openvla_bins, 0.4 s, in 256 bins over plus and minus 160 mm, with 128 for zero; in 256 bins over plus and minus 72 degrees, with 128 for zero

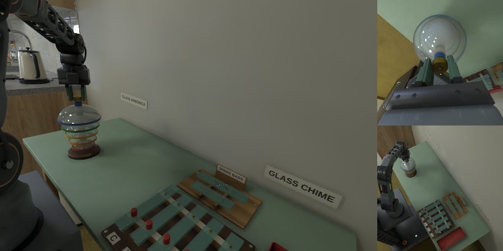R -425 -110 721, -8 93 36, 94 -5 35, 32. Camera 439, 8 -93 -36

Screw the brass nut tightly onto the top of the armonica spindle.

128 128 128 129 117 124 125
